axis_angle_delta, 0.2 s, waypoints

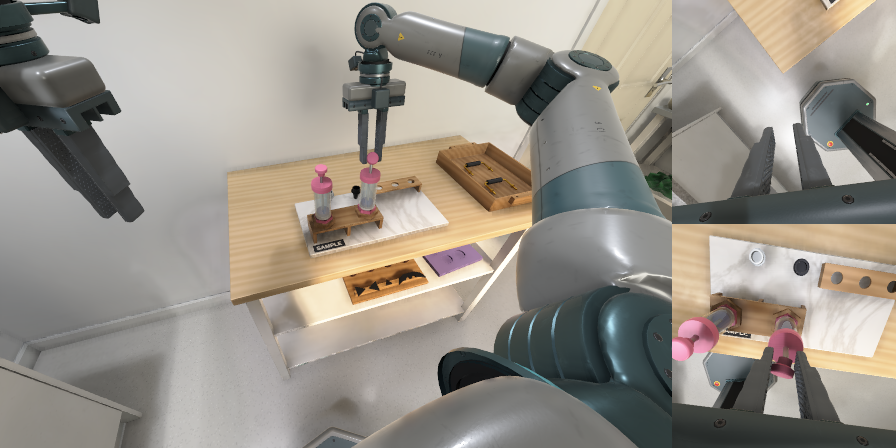R 580 -419 1120, -13 4 -99, -24 -97 -1, 28. L 488 63 1239, 0 0 -100, -68 -73 0, 24. Base. Camera 126 -44 1462, 61 -37 -70, -52 -86 0

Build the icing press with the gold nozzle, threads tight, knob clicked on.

right position: 0.0 0.1 -0.5; rotation: -0.70 -0.71 0.02 0.1; gripper: 1.8
left position: 0.0 0.0 0.0
base: 0.0 0.0 0.0
